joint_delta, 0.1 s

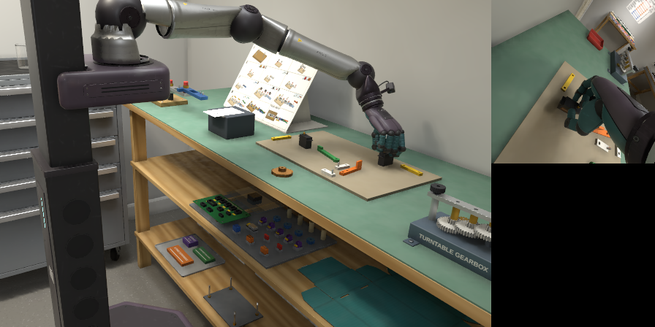R joints -1 93 -63 42 34 51 71, 686 -308 883, 0 0 -100, 1 -100 0, 8, tips 17 30 107, 18 62 109, 7 43 74, -10 40 66, -22 39 59. Torso joints 818. Base. Camera -302 -1082 1301, 52 77 -36, 84 -55 4

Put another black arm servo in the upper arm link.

Rt500499499i500498498m500500499r500500499l501501499 B500500500
